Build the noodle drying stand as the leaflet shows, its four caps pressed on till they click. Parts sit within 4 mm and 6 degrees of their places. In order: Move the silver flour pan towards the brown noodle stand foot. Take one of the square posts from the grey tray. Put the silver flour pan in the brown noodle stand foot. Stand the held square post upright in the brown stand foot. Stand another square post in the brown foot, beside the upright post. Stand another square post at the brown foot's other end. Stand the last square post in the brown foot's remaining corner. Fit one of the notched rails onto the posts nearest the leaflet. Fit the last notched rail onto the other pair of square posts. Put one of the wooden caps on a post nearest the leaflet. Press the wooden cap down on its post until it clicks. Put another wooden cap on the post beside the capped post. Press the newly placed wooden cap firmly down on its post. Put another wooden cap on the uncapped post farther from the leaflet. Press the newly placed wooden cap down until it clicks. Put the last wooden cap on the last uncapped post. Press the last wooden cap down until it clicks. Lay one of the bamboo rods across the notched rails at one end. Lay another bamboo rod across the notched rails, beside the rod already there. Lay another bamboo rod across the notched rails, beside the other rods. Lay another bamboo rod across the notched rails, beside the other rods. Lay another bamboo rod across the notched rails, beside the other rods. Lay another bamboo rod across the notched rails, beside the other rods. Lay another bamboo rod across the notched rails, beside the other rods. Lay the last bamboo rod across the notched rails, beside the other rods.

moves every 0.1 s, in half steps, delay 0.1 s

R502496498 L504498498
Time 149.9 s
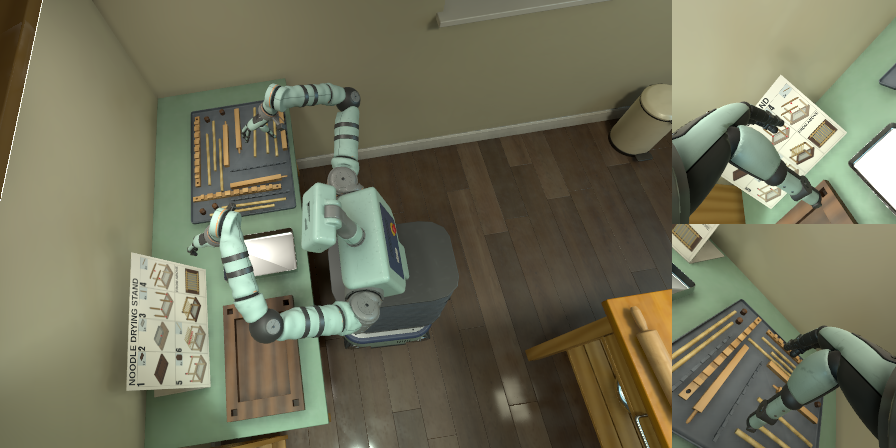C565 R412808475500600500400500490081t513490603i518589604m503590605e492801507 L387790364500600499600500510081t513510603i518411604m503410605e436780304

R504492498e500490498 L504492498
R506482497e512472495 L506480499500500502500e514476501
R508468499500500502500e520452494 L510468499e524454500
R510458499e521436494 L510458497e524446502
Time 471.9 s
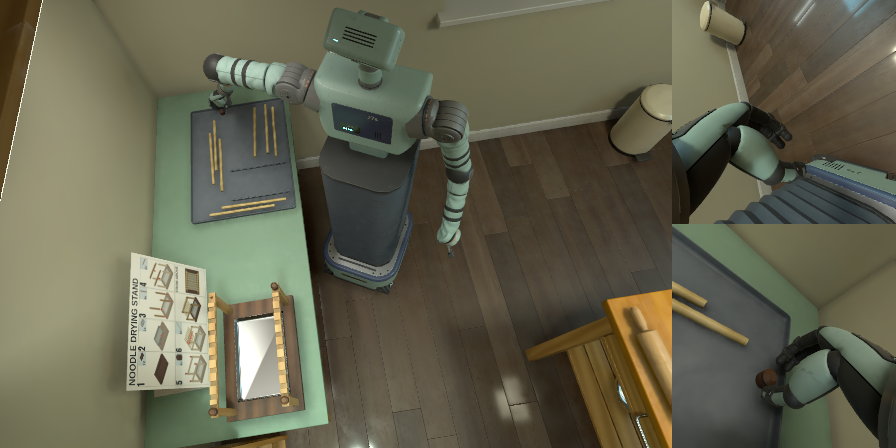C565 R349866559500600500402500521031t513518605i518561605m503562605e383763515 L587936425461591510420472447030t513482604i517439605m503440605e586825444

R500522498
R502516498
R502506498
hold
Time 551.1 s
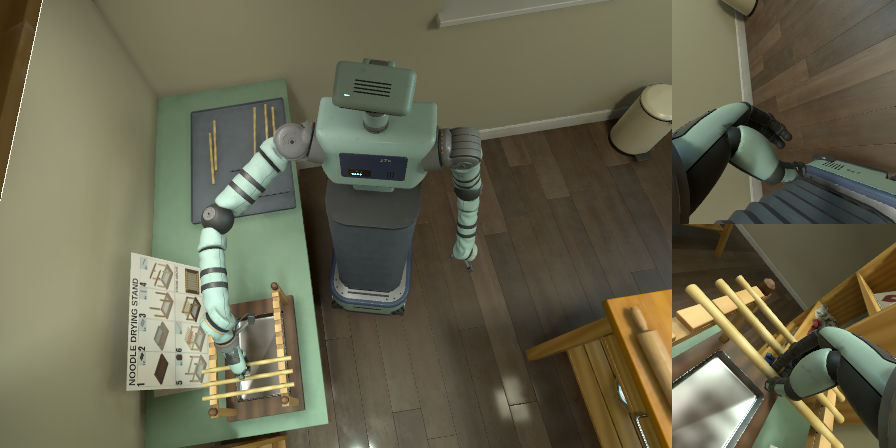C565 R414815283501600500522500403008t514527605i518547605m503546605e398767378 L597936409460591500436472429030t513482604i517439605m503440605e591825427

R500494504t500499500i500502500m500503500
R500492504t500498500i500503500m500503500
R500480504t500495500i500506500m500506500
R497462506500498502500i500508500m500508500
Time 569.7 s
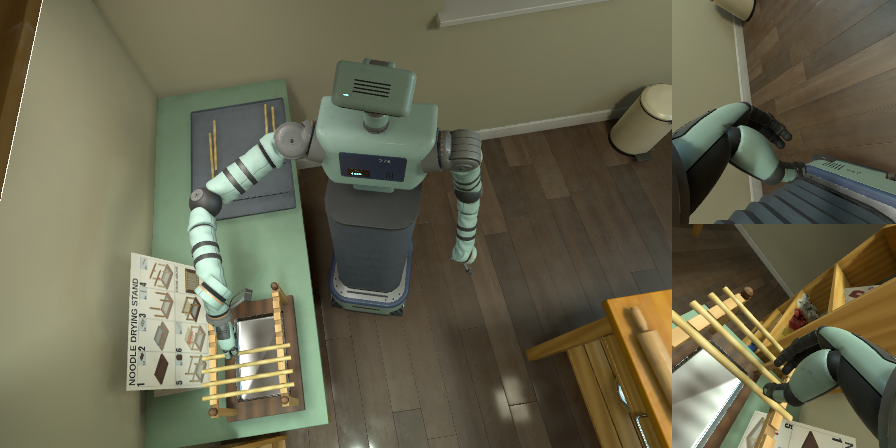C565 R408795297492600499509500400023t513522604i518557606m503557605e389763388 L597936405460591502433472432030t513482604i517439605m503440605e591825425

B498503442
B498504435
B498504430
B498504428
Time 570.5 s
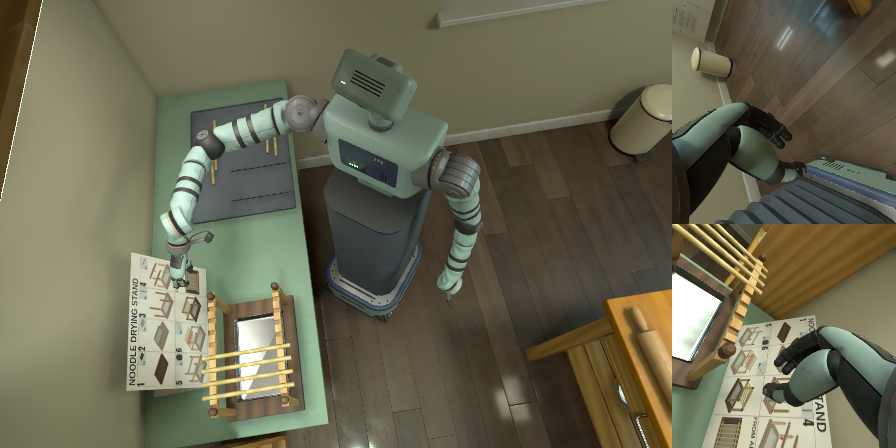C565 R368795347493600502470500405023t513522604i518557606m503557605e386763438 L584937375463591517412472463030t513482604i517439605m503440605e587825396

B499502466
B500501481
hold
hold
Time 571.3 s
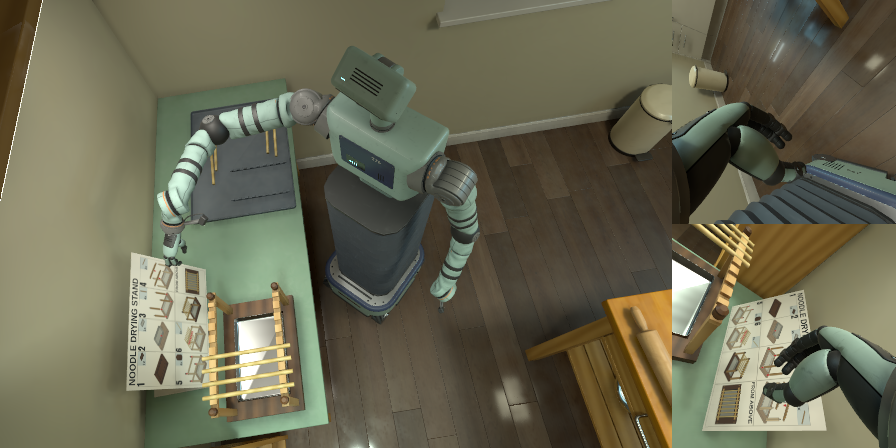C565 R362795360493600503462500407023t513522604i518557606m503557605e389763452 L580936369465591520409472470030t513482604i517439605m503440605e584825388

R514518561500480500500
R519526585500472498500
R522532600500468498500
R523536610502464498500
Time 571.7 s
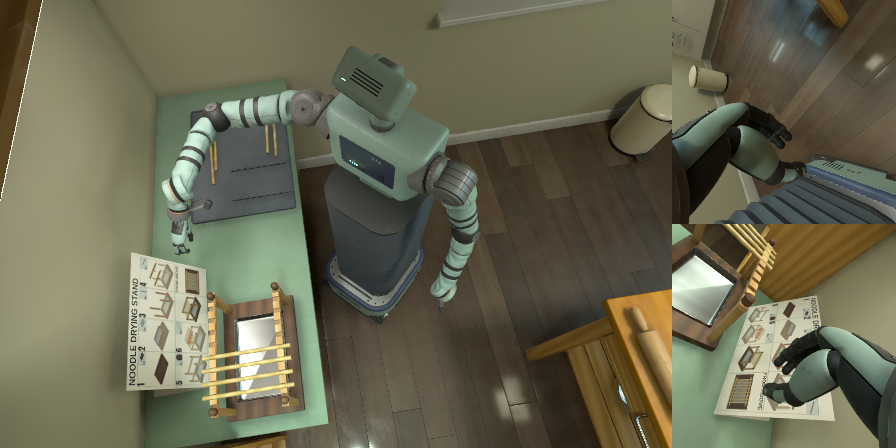C565 R366800374493600501478500402023t513522604i518557606m503557605e389764464 L580937369465591520409472470030t513482604i517439605m503440605e584825388

R525538614502462498500
R525540614502462498500
R525540614504460498500
R525538614504460496500
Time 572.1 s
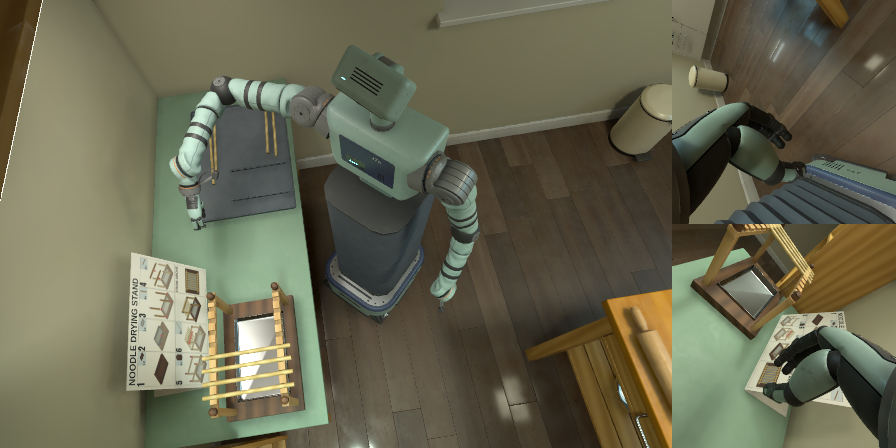C565 R371809399492600500506500400023t513522604i518557606m503557605e393760488 L580936369465591520409472470030t513482604i517439605m503440605e584825388

R525538614502462496500e538476575
R525540614502462498500e536486563
R525540614504460498500
R525540614504460498500
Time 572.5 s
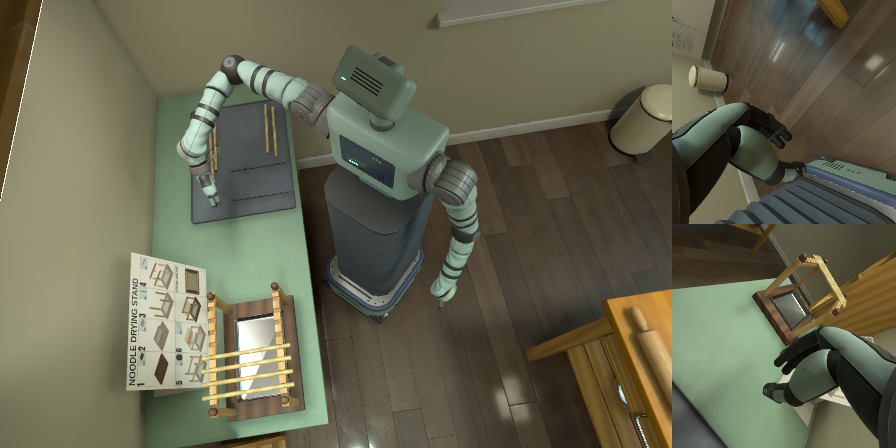C565 R376818424494600499535501406023t513522604i518557606m503557605e402755504 L580936369465591520409472470030t513482604i517439605m503440605e584825388

R525540614504462498500
R523540614504462498500
R525540612504460498500
R525538612504460498500
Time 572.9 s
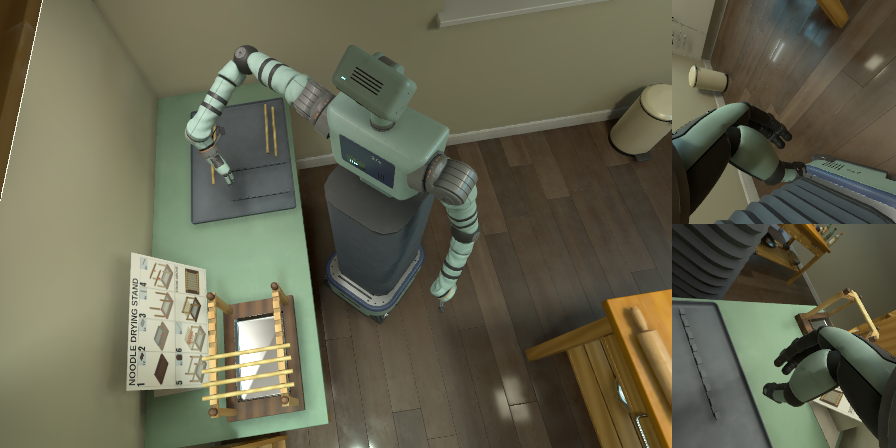C565 R381827449495600498561501420023t513522604i518557606m503557605e410757516 L580936369465591520409472470030t513482604i517439605m503440605e584825388

R525538612504462498500
R525540612504462498500e529506525
R525540612504460498500
R525540612504460498500
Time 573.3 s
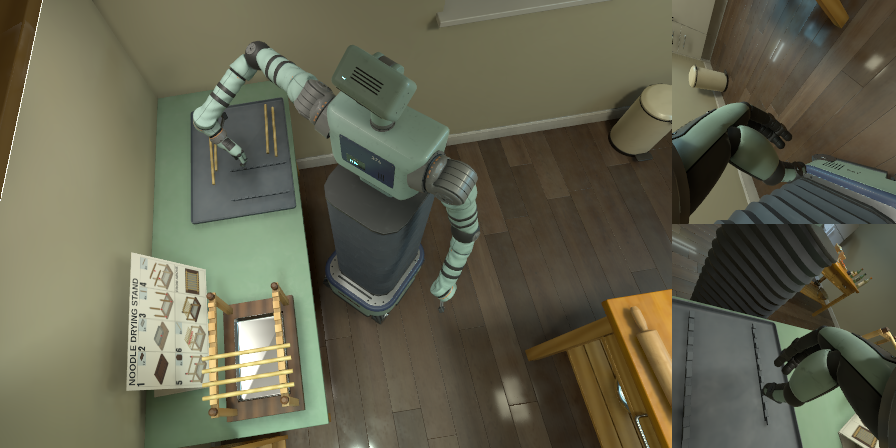C565 R387837474497600498581501442023t513522604i518557606m503557605e418760523 L580936370465591520409472470030t513482604i517439605m503440605e584825388

R525540612504462500500
R525540612504462500500
R525538612504460498500
R523538612504460498500
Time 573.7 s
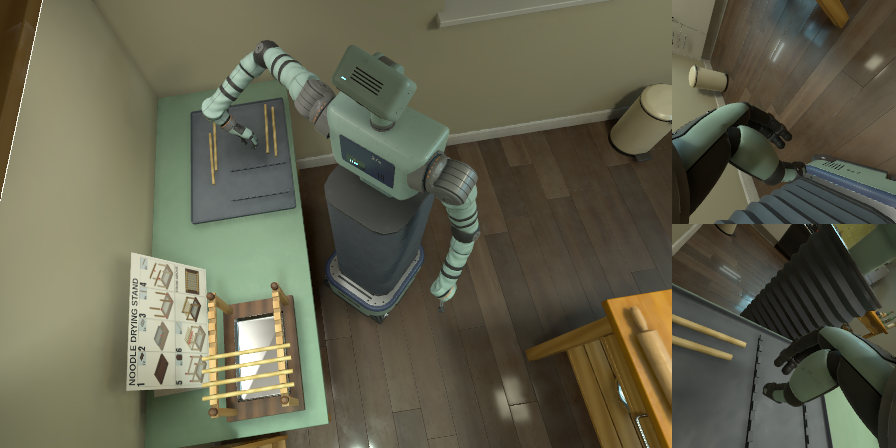C565 R392846499498600498595501468023t513522604i518557606m503557605e425763527 L580936370465591520409472470030t513482604i517439605m503440605e584825388

R523538612504462500500
R525538608504462500500
R524534600504464500500
R521528584504470500500
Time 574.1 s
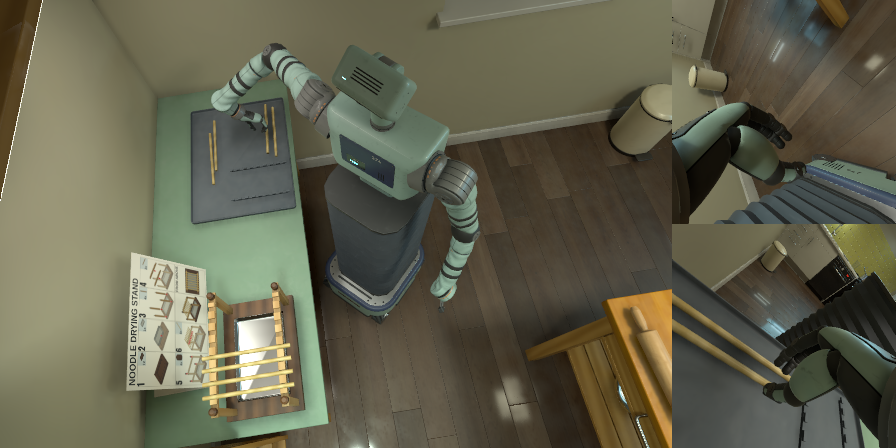C565 R397855524500600498600500496023t513522604i518557606m503557605e431769530 L580936370465591520409472470030t513482604i517439605m503440605e584825388

R515524567504476500500
R508524537502486500500
R505524510
R502514500
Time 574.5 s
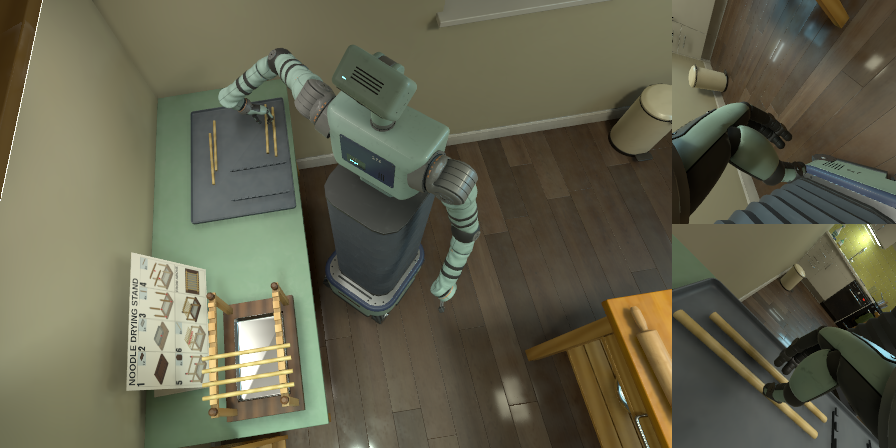C565 R400861536501600499599500510023t513522604i518557606m503557605e434774530 L580936370465591520409472470030t513482604i517439605m503440605e584825388

hold
R500498498
hold
R500498496
R497506494502498502500
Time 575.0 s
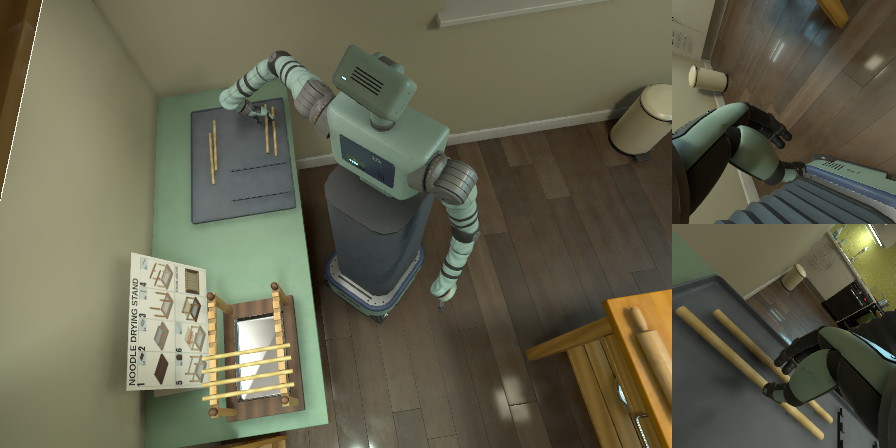C565 R400863536500600499599500510023t513522604i518557606m503557605e434777529 L580936370465591520409472470030t513482604i517439605m503440605e584825388

R497518492
R497524494
R497526494
R500524496
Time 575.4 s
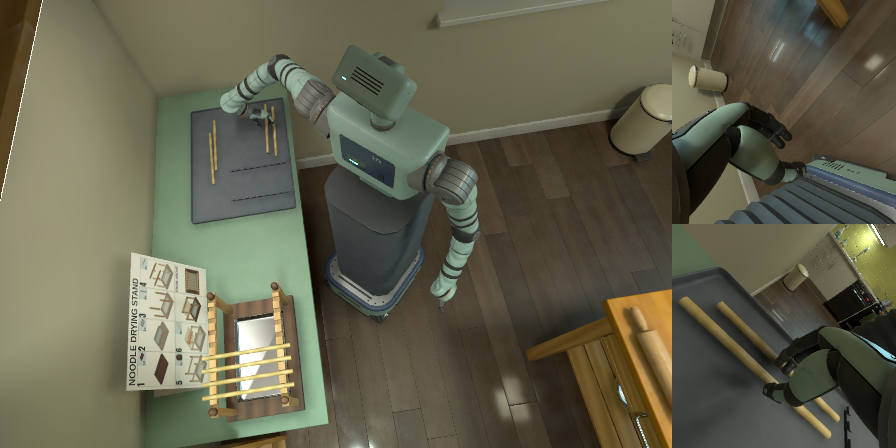C565 R399867535500600500599500511023t513522604i518557606m503557605e433780527 L580936370465591520409472470030t513482604i517439605m503440605e584825388

R500518498
R500508498
hold
hold
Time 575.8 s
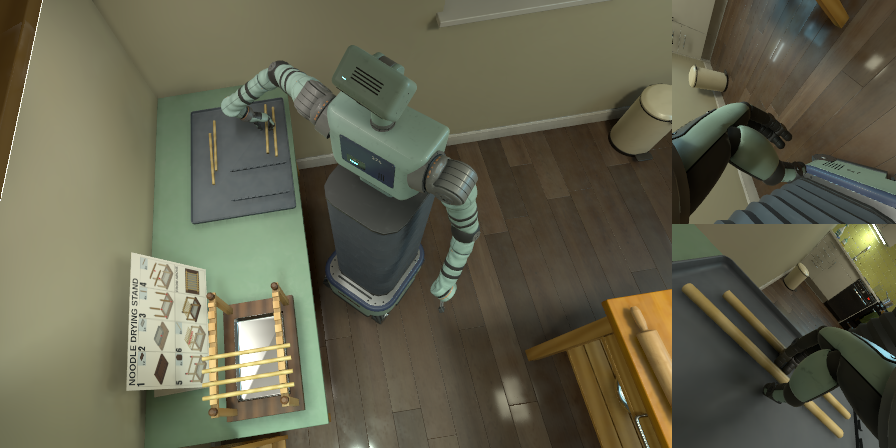C565 R399871535500600500599500511023t513521605i518557605m503557605e432784525 L580936369465591520409472470030t513482604i517439605m503440605e584825388

R500502498500498500500
hold
Ri499500500
Rt499503500i500497500m500498500
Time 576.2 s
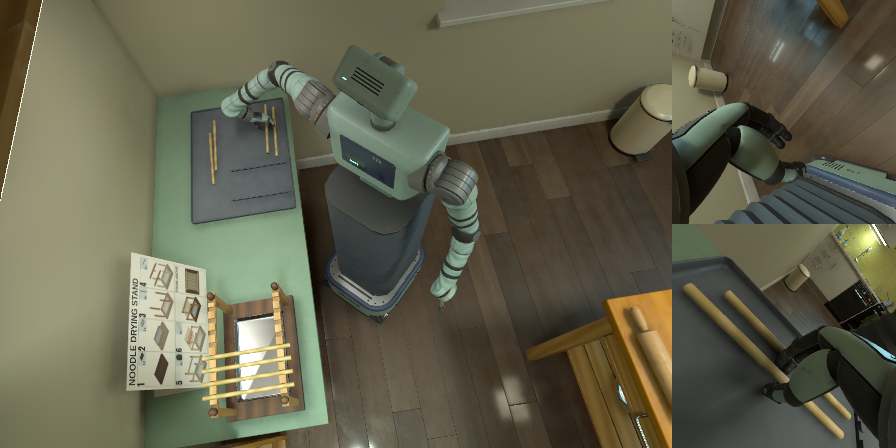C565 R399871535500600501599500512023t513521605i518557605m503557605e432784525 L580937369465591520409472470030t513482604i517439605m503440605e584825388

Rt499506500i500495500m500496500
R500502500
Rt500506500i500493500m500496501
Rt500506499i500493499m500496500
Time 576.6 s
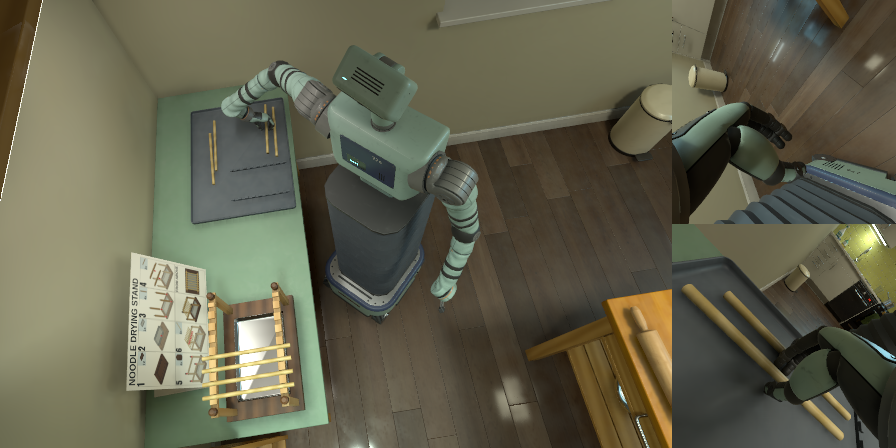C565 R399871535500600501599500512017t512525605i518556606m503554605e432784525 L580937369465591520409472470030t513482604i517439605m503440605e584825388

Rt500505500i500492499m500495500
Rt500505500i500491499m500494500
Rt500499500m500499500
Ri500490498m500500499
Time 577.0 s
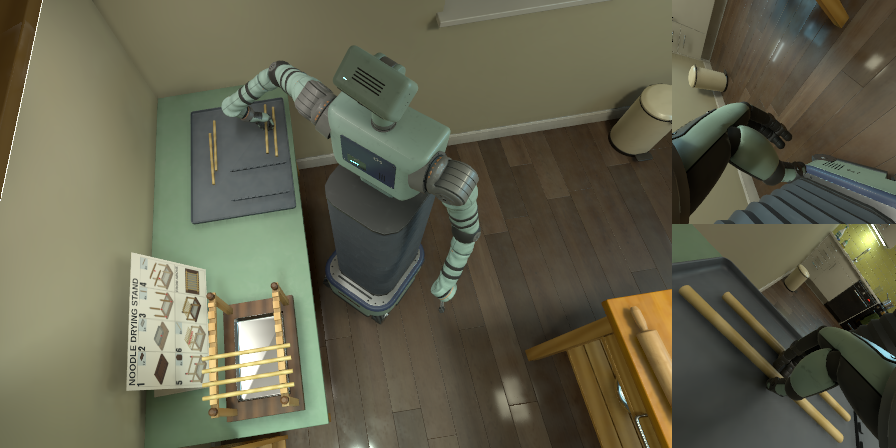C565 R399871535500600501599500512011t512529605i518554607m503550606e432784525 L580937369465591520409472470030t513482604i517439605m503440605e584825388

Rt500503499i500491499m500497499
Rt501509498i500494498m500495499
Rt501513497i499492497m500494499
Rt501514496i499490496m500494498
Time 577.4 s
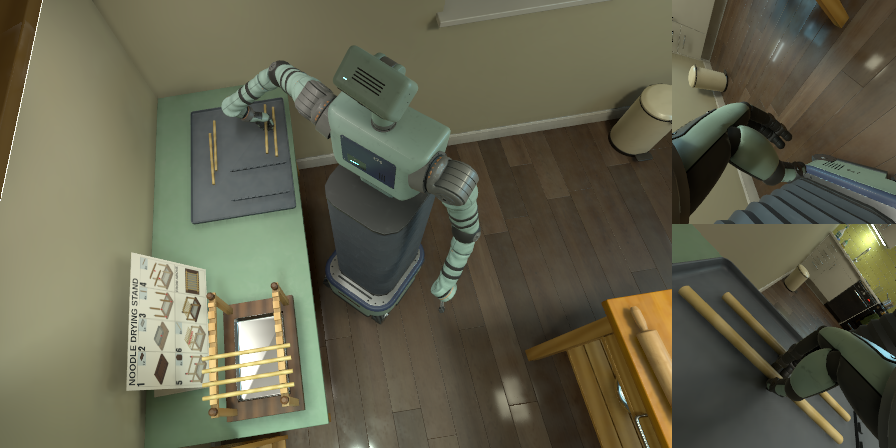C565 R399871535500600501599500512009t512529605i518550607m503549606e432784525 L580937369465591520409472470030t513482604i517439605m503440605e584825388

R496498498i499492496
R496492498
R498480498
R502464498
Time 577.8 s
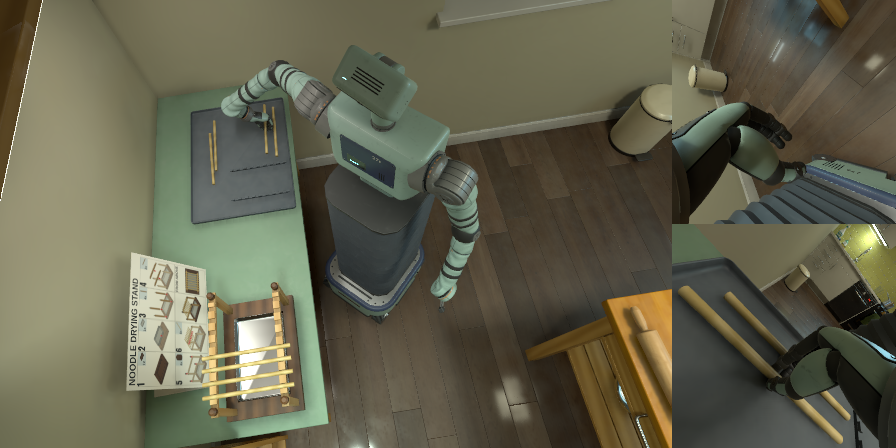C565 R399871535500600500599500512007t512529605i517548607m503548606e432783525 L580936370465591520409472470030t513482604i517439605m503440605e584825388

R502452498
R502448498
R502464496
hold
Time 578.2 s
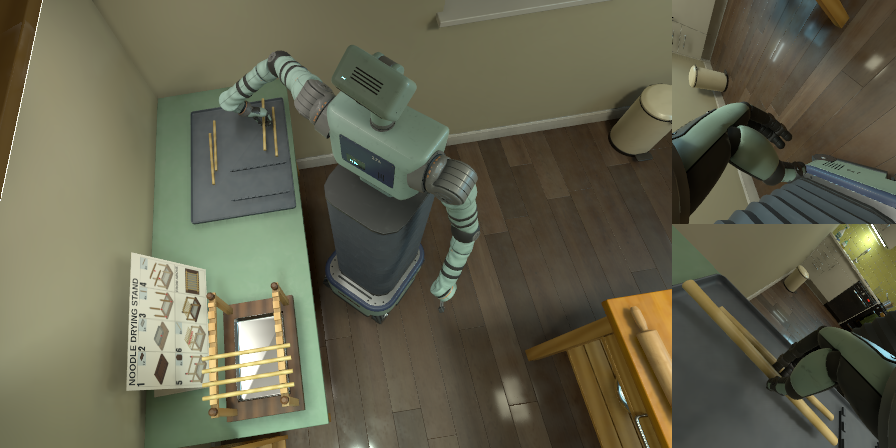C565 R399862535499600501599501512007t512529605i517549606m503548606e434775529 L580936370465591520409472470030t513482604i517439605m503440605e584825388

R498496498
hold
R499494494500502500500
R504478476500506500500
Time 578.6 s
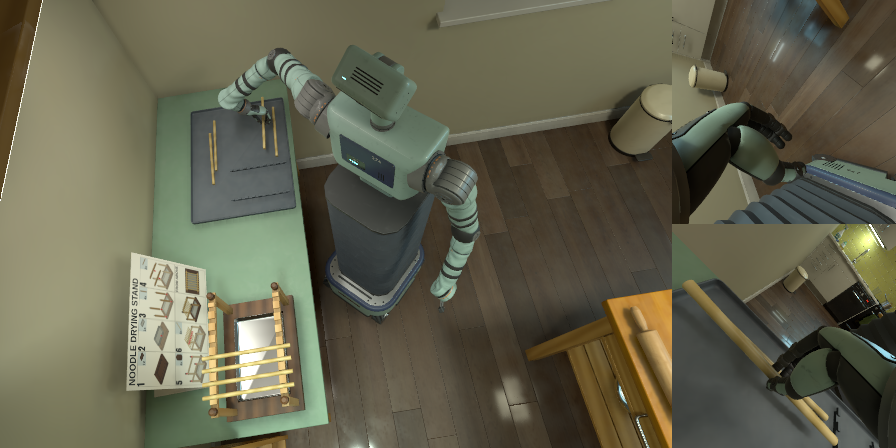C565 R399861535500600500599500512007t512529605i517549606m503548606e434774530 L580936370465592520409472470030t513482604i517439605m503440605e584825388

R505460451500508498500
R505448427498512498500
R505442411498516496500
R506440399496520496500
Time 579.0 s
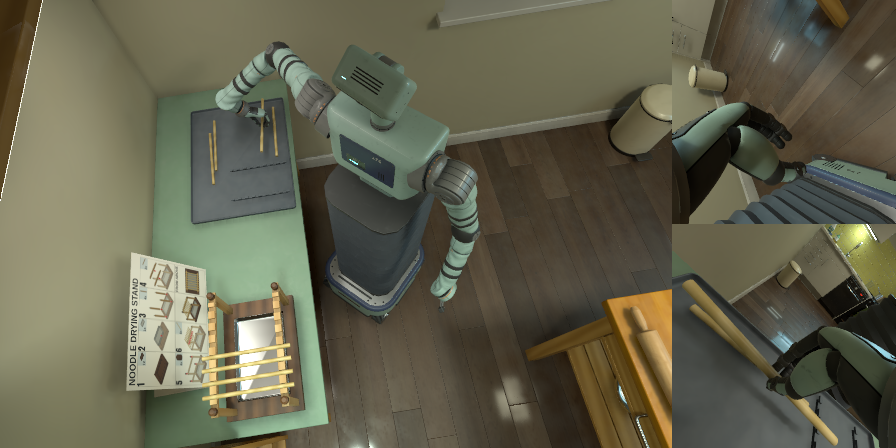C565 R399854525500600500600500506007t512529605i517549606m503548606e433767531 L580936370465591520409472470030t513482604i517439605m503440605e584825388

R505440391496522496500
R507444389496522496500
R509446387495522494500
R507448385493522495500e481494488
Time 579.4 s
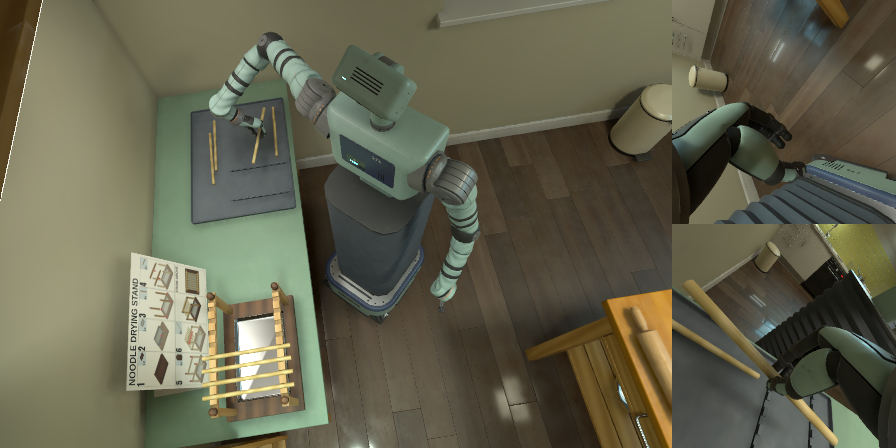C565 R400841503501600498600499490007t512529605i517549606m503548606e428757530 L580936370465591520409472470030t513482604i517439605m503440605e584825388

R506450383494522497500
R506452383496522496500
R506454383496522496500
R506456381494522497500
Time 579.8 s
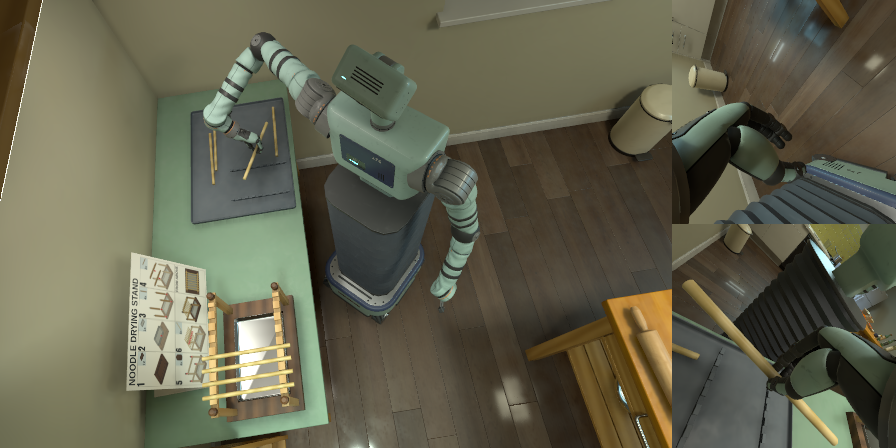C565 R402831477503600496597496475007t512529605i517549606m503548606e422755526 L580936370465591520409472470030t513482604i517439605m503440605e584825388

R508456381494522497500
R508458381494522497500
R506460381494524497500e453490452
R506462381494524497500e453490448
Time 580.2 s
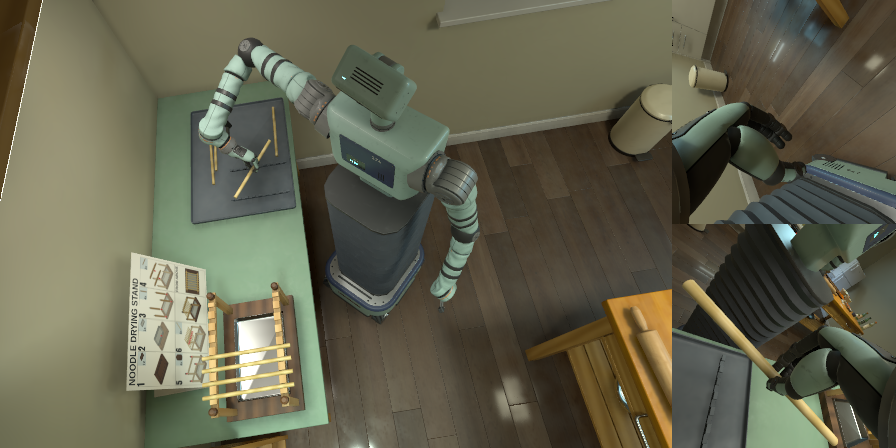C565 R403822451504600492591493460007t512529605i517549606m503548606e413753518 L580936369465591520409472470030t513482604i517439605m503440605e584825388

R508464379494524497500e455506448
R508464377494524499500i500493497m501495497e458528446 Le500500502
R508466379494522499500
R508468379494524497500
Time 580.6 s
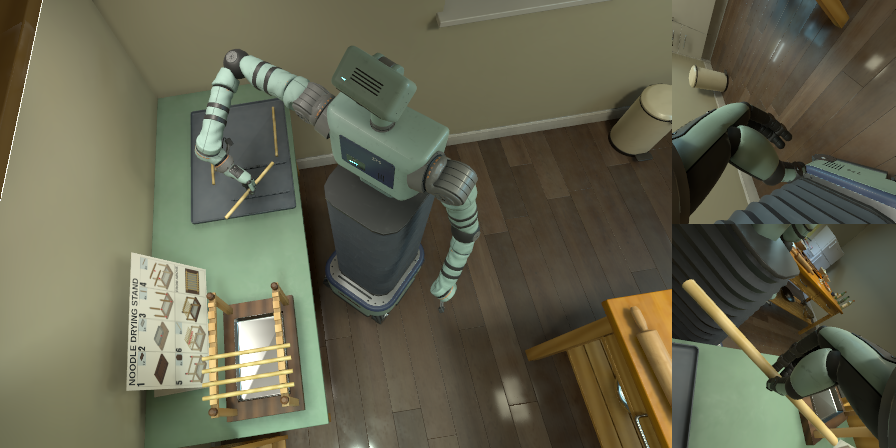C565 R404815425504599489583490444007t512529605i517549606m503548606e403754506 L580936369465592520409472470030t513482604i517439605m503440605e584825389

R508472377494524497500
R508472375494524499500
R508474377494524499500
R510476376494524497500
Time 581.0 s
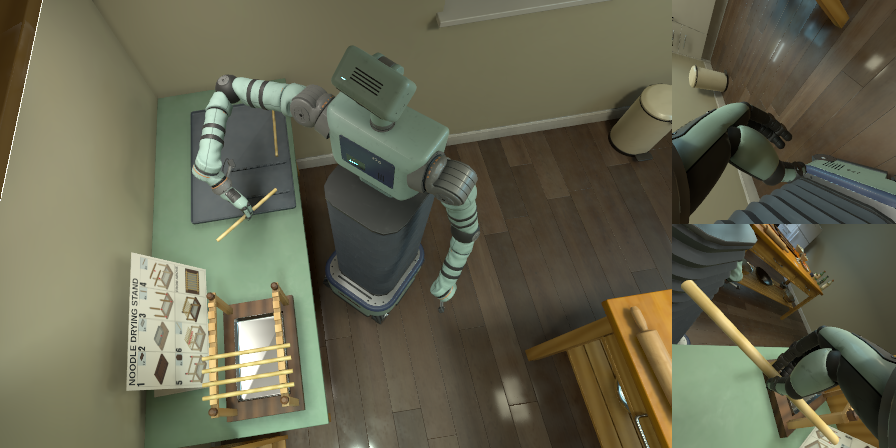C565 R406809398504599486572487431007t512529605i518549606m503548605e395765490 L580936369465592520409472470030t513482604i517439605m503440605e584825389

R510478376494524499500
R510480376494524499500
R510482378494524499500
R510484378494524499500
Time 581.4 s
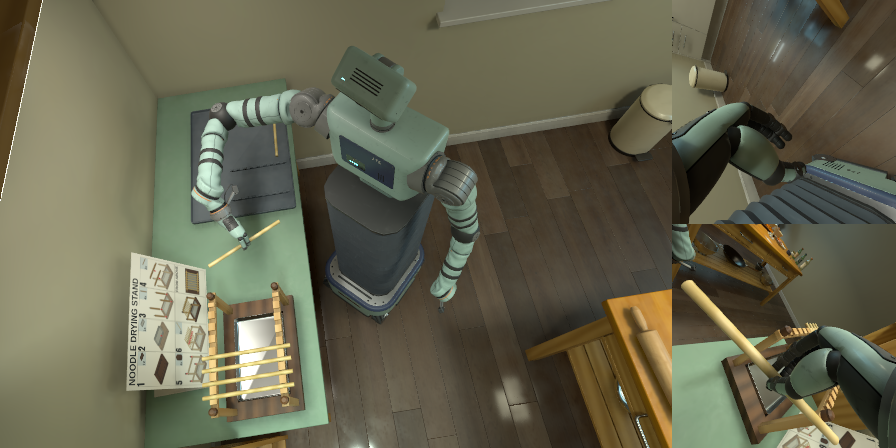C565 R407805371504598483558484420007t513529605i518549606m503548605e391772468 L580936369465591520409472470030t513482604i517439605m503440605e584825389

R510486376494524499500
R510488376494524499500
R510492378494524501500
R510496378494524501500
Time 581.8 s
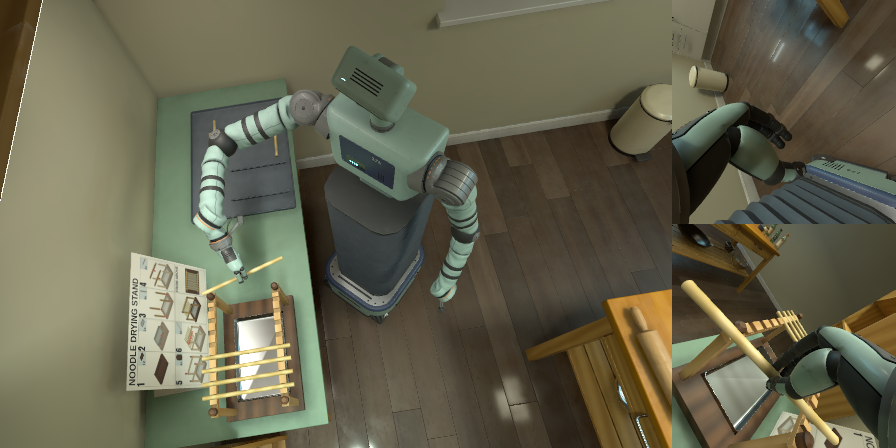C565 R408803344503598480543480412007t513529605i518549606m503548605e393774444 L580937369465591520409472470030t513482604i517439605m503440605e584825389

R510498378494524499500
R510502382494524499500
R509506391494522501500t501514495i500494498m500495498
R509510409494518501500
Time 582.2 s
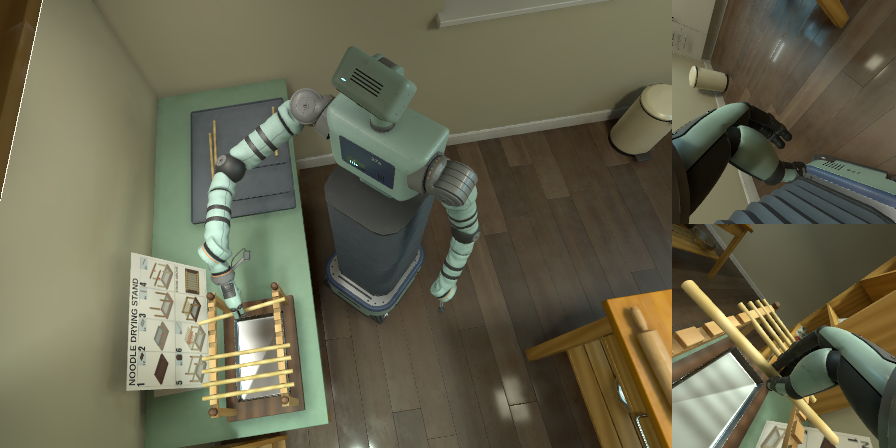C565 R410804317501597477527478406007t513529605i518549606m503548605e402774421 L580937369465591520409472470030t513482604i517439605m503440605e584825389

R507510429494516501500
R502518460496510502500
R501526488
R500516502
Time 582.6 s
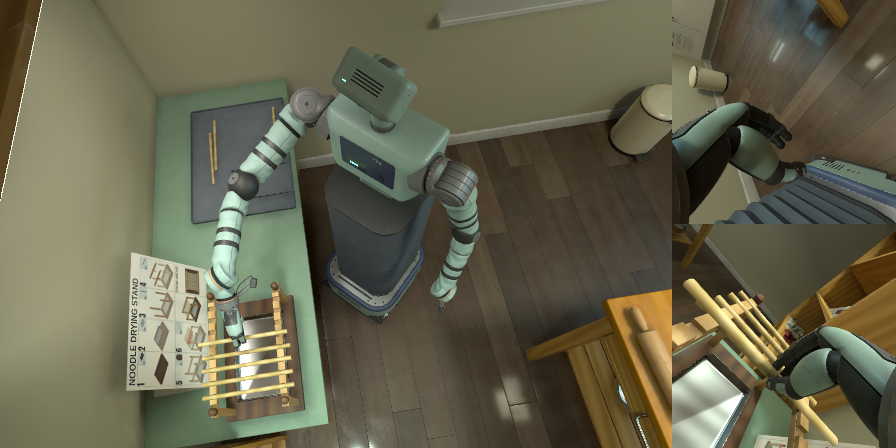C565 R411808301499597475516476404007t513529605i518549606m503549606e413772407 L580937369465591520409472470030t513482604i517439605m503440605e584825389

hold
hold
hold
hold
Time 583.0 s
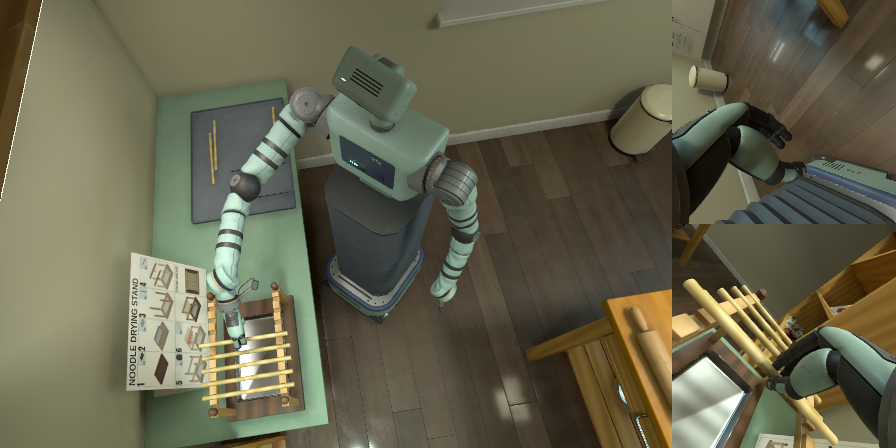C565 R411810301498597474516475405007t513529605i518549606m503549606e414773406 L580937369465591520409472470030t513482604i517439605m503440605e584825389

hold
hold
hold
R498496504
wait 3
R503502506500498500500
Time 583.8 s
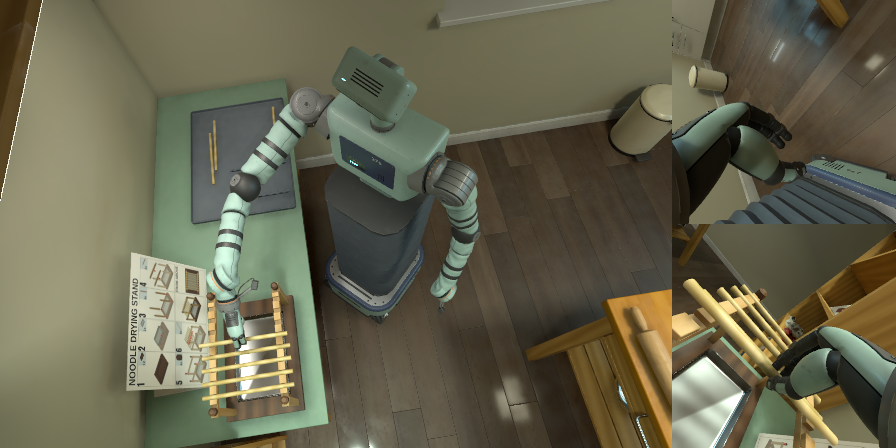C565 R411810301498597474516475405007t513530605i518549606m503549606e414774407 L580937369465591520409472470030t513482604i517439605m503440605e584825389

R503508510
R501512508
R500512504
R500510502
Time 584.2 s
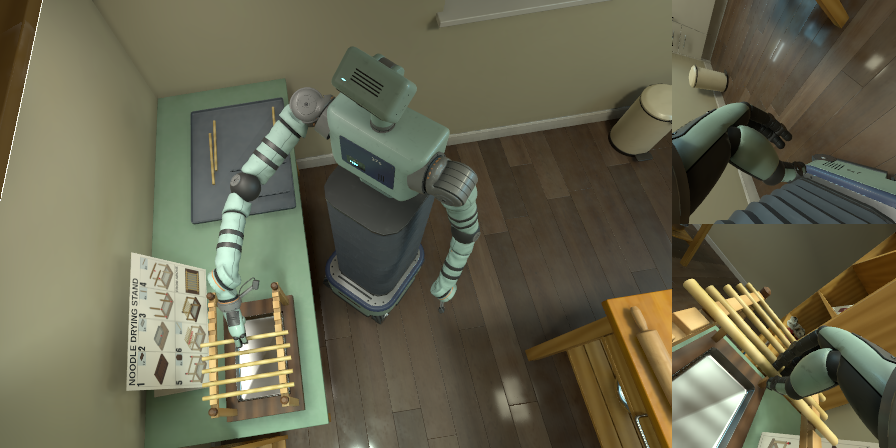C565 R411813302499597474517475405007t513530605i518549606m503549606e413775407 L580937369465591520409472470030t513482604i517439605m503440605e584825389

R500508502
R502506502
hold
R500500504
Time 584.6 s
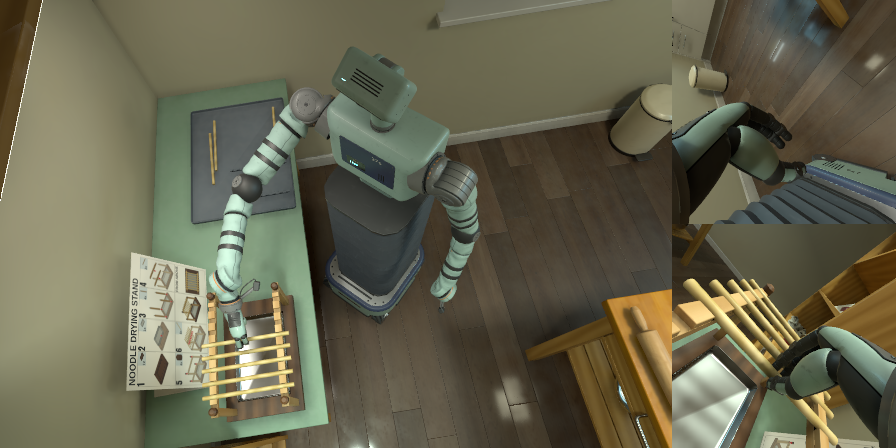C565 R411815302499597475517475405007t513530605i518549606m503549606e414776407 L580937369465591520409472470030t513482604i517439605m503440605e584825389

hold
hold
hold
R500496502t500507498i499496499m500497499
Rt500499500i500499500m500499500
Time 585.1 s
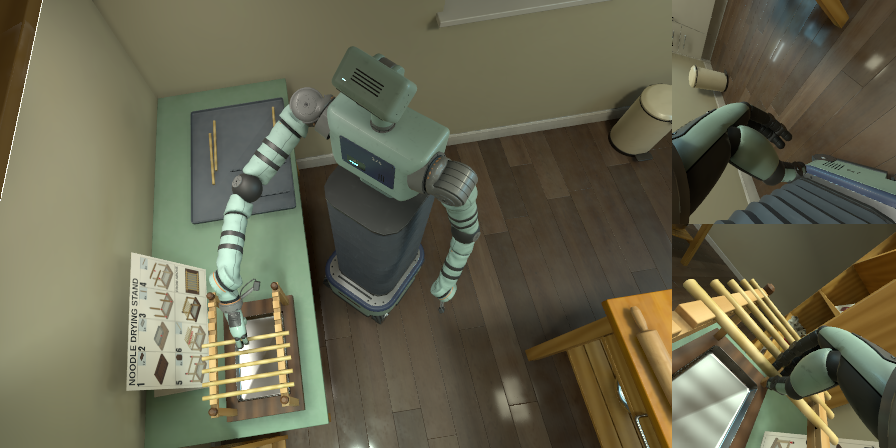C565 R411815302498597474517475405007t513530605i518549606m503549606e414776407 L580937369465591520409472470030t513482604i517439605m503440605e584825389

Ri500501500m500501500
Rt500499500i500502500m500502500
R500496504t500499500i500503500m500503500
R500494504t500498500i500503500m500503500
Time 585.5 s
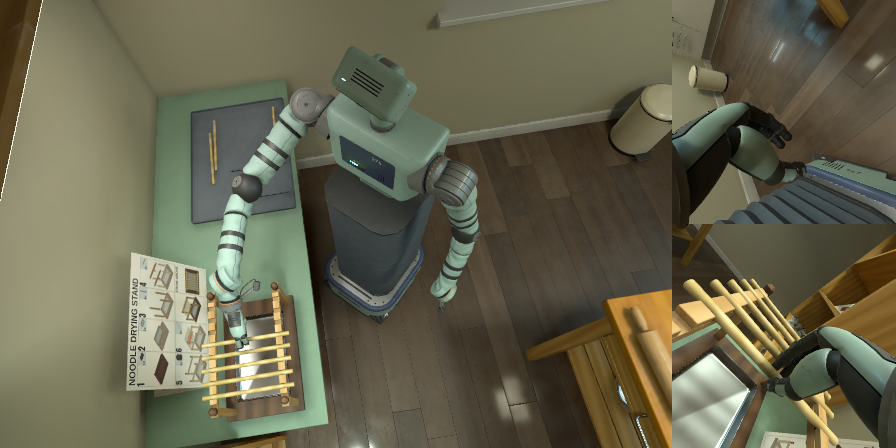C565 R411815302498597474517475405011t513528605i518551606m503551606e414776407 L580937369465591520409472470030t513482604i517439605m503440605e584825389

R501480506t500493499i500506499m500507499
R501466510500498500500
R499466526500494502500t500496500m500504500
R499472548500492502500
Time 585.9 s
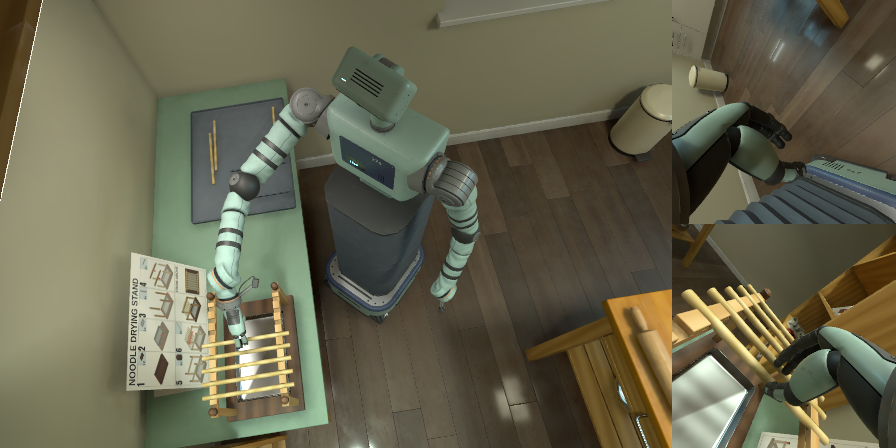C565 R411811303498597474518475405022t513522604i518557605m503557605e412775408 L580937369465591520409472470030t513482604i517439605m503440605e584825389

R497488575502488500500
R497502595502484500500
R497514609504480502500
R498524617504478502500
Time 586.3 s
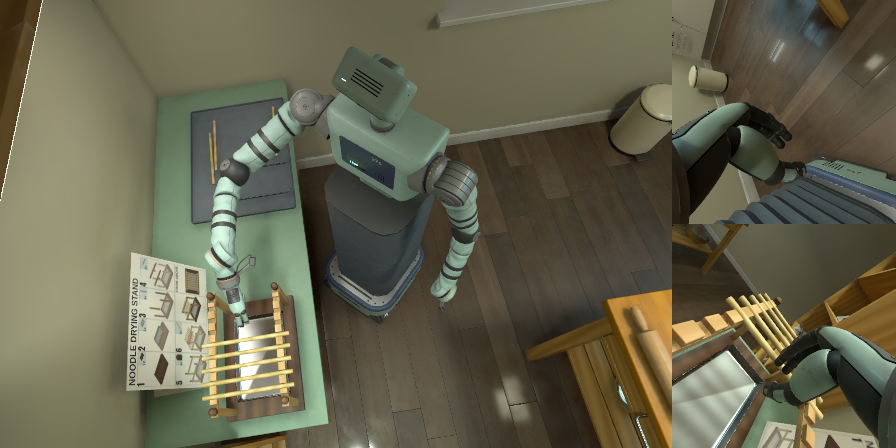C565 R411810320499597475528476407023t512522605i518558605m503557606e403778422 L580937369465591520409472470030t513482604i517439605m503440605e584825389

R500526621504476502500
R500526621504476502500
R500528619506476501500
R498526619506476499500
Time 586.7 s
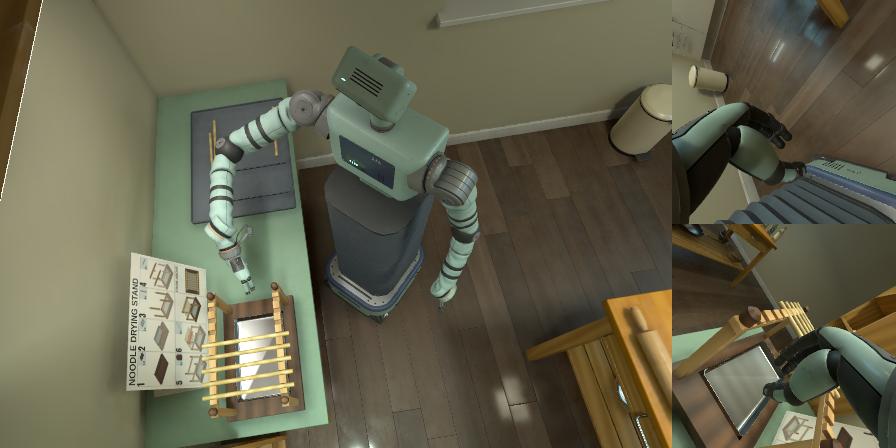C565 R411816347501597477544479413023t512522605i518558605m503557606e395781445 L580937369465591520409472470030t513482604i517439605m503440605e584825389

R498526621506476499500
R500526621504478502500
R500526619504478502500
R500526619506476501500
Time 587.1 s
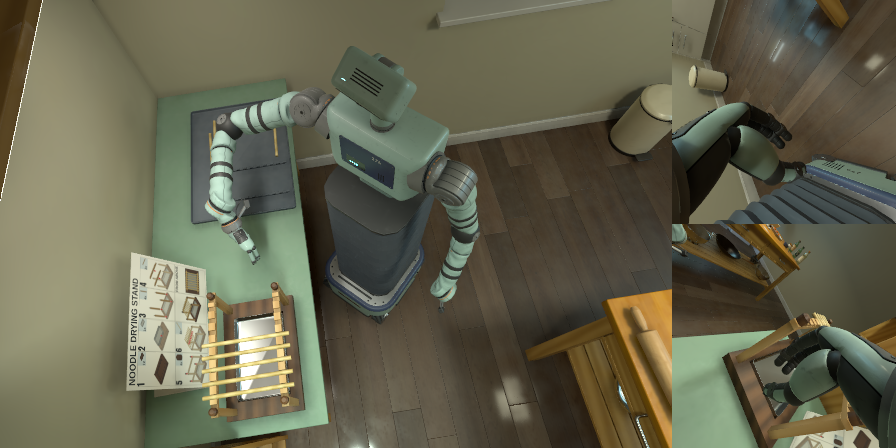C565 R410822373503598480558482421023t512522605i518558605m503557606e394780468 L580937369465591520409472470030t513482604i517439605m503440605e584825389

R500526619506476501500
R500526619504476502500
R498526619504478502500
R498526617506478501500
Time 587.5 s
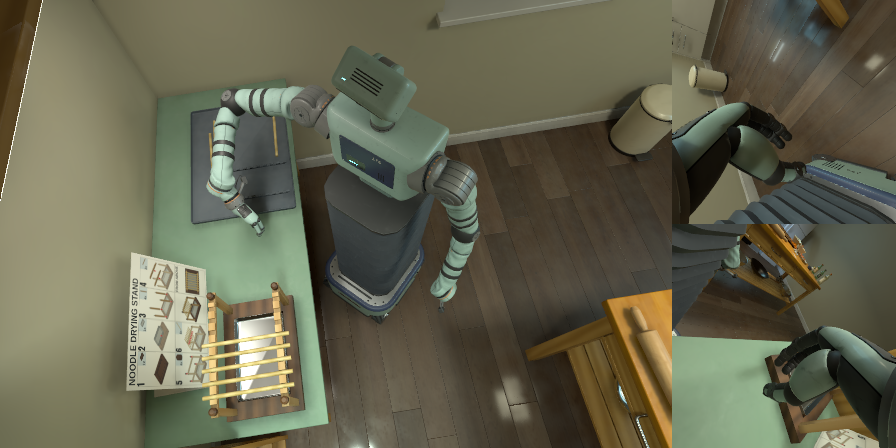C565 R410828399504599483572486432023t512522605i518558605m503557606e397775488 L580936369465591520409472470030t513482604i517439605m503440605e584825389

R500526617506476501500
R500526619504476502500
R500526619504478504500
R500526617504478504500
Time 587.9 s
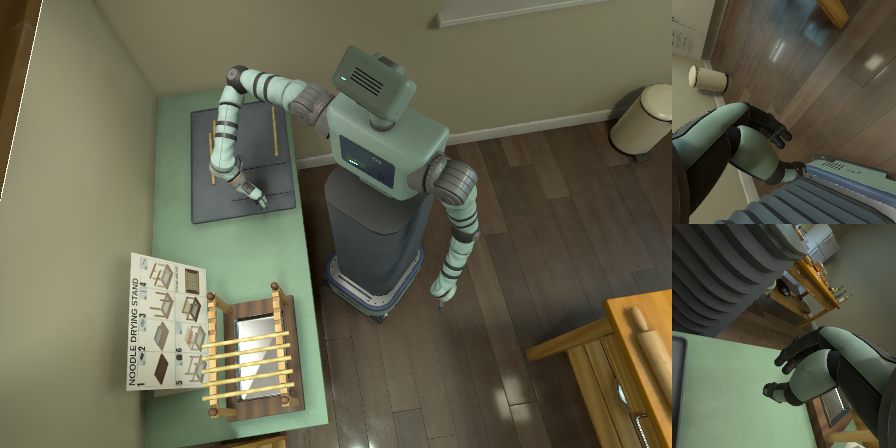C565 R410834425504599487582489444023t512522605i518558605m503557606e403766504 L580936369465591520409472470030t513482604i517439605m503440605e584825389

R500524617506478501500
R498526619506478501500
R498526619504476504500e522456524
R498526617504476504500
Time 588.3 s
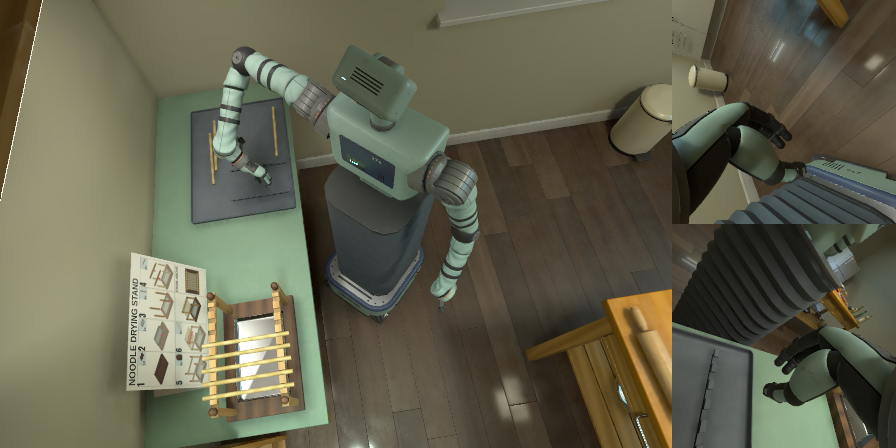C565 R410840451504599490591492458023t512522605i518558605m503557606e409756514 L580936369465591520409472470030t513482604i517439605m503440605e584825389

R498524617506478503500
R500524617506478503500
R500526619506476503500
R498526619504478504500
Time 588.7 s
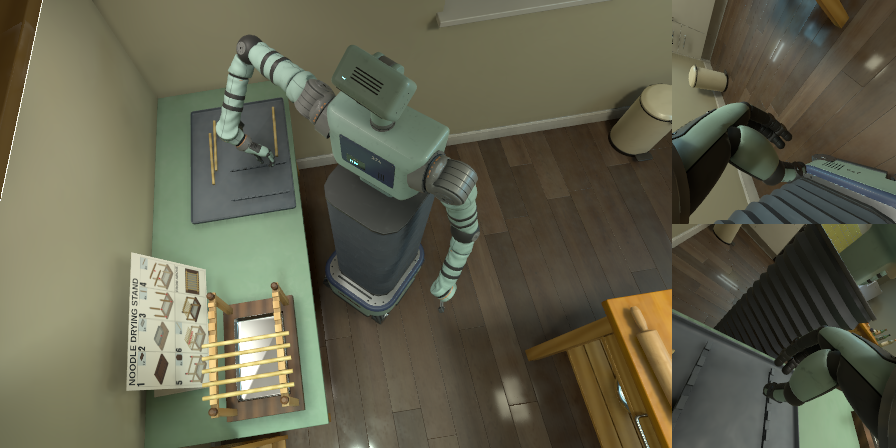C565 R409846477503600493597495475023t512522605i518558605m503557606e414750520 L580936369465591520409472470030t513482604i517439605m503440605e584825388

R498524617504478504500
R500526617506478503500e522504518
R500526619506478503500e520508516
R500524617506476503500
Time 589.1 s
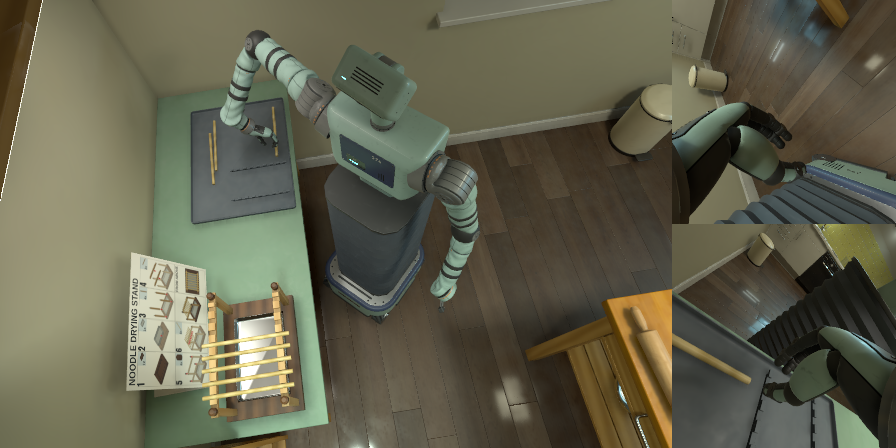C565 R409852503502600496600497491023t512522605i518558605m503557606e420751525 L580936370465591520409472470030t513482604i517439605m503440605e584825388

R499522615506478503500
R499522609504480504500
R501518592504482504500
R501516570504486504500
